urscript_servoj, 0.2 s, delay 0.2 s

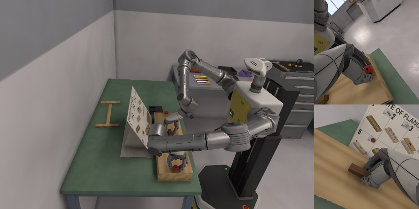R joints 116 31 -105 103 -109 58 -69, 568 68 82, 1 14 -99, 100 -5 1, 16, tips 16 33 134, 25 65 135, 7 66 135, -11 66 130. L joints 95 60 -110 68 -54 106 15, 581 340 88, 0 0 -100, 100 -6 0, 28, tips 15 -29 134, 26 -72 136, 7 -73 135, -11 -44 71. Torso joints 607. Base. Camera 799 1021 866, -12 -85 -51, -99 10 7
servoj([2.0205, 0.5442, -1.8240, 1.7967, -1.9066, 1.0144, -1.1983]) # right
rq_move(216) # right
set_thumb([0.016, 0.033, 0.134]) # right
set_index([0.025, 0.065, 0.135]) # right
set_middle([0.007, 0.066, 0.135]) # right
set_ring([-0.011, 0.066, 0.130]) # right
servoj([1.6645, 1.0421, -1.9223, 1.1890, -0.9377, 1.8424, 0.2652]) # left
rq_move(187) # left
set_thumb([0.015, -0.029, 0.134]) # left
set_index([0.026, -0.072, 0.136]) # left
set_middle([0.007, -0.073, 0.135]) # left
set_ring([-0.011, -0.044, 0.071]) # left
set_torso([0.607])
set_base([0.000, 0.000, 0.0000])

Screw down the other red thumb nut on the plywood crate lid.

servoj([2.0139, 0.5357, -1.8269, 1.7936, -1.9107, 1.0134, -1.1931]) # right
rq_move(253) # right
set_thumb([0.010, 0.068, 0.119]) # right
set_index([0.022, 0.045, 0.127]) # right
set_middle([0.006, 0.055, 0.131]) # right
set_ring([-0.011, 0.059, 0.128]) # right
servoj([1.6639, 1.0408, -1.9225, 1.1853, -0.9375, 1.8435, 0.2629]) # left
rq_move(233) # left
set_thumb([0.016, -0.043, 0.130]) # left
set_index([0.025, -0.063, 0.133]) # left
set_middle([0.006, -0.065, 0.133]) # left
set_ring([-0.011, -0.044, 0.068]) # left
set_base([0.000, 0.000, 0.0002])
